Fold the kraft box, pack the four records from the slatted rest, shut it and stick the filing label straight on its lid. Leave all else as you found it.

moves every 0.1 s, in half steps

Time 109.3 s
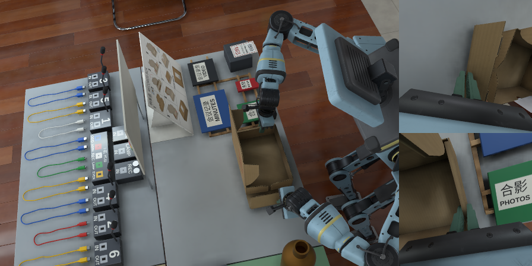C556 R520898504486599498483500599009e543822577 L531901421478590538491460591013e595844345

L499468518514504503536
L499474522514504503500
L498482526514504501521
L498486534514504501500
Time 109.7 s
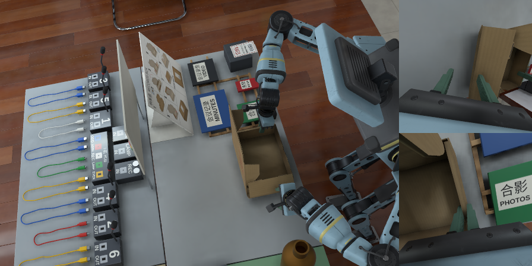C556 R520898504486599498483500599009e543822577 L530896425477585547493451587056e597844344

L496488540514504501500
L495492550512504501500e479502513
L492498560510502501493e469502520
L492504562502502500500
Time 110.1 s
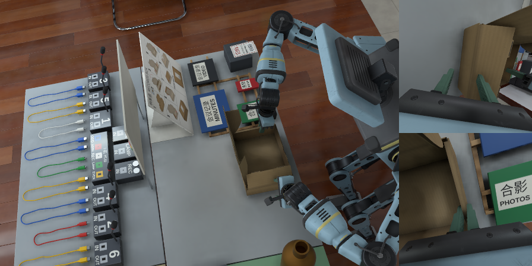C556 R520898504486599498483500599009e543822577 L529893435476581554495443582048e593844346

L493508554492500498494
L495508542482498495500
L496506534476496497504
L497506522472496496500
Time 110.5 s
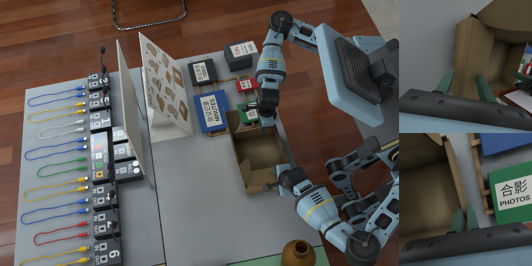C556 R520898504486599498483500599009e543822577 L528894443477588542492455589051e583842353

L497504512474496496500
L496504504484496497500
hold
L496502500498500500500
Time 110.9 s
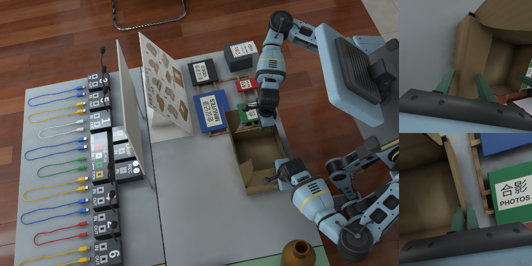C556 R520898504486599498483500599009e543822577 L528894444478592533490464593051e578839358

hold
L498502500
hold
hold
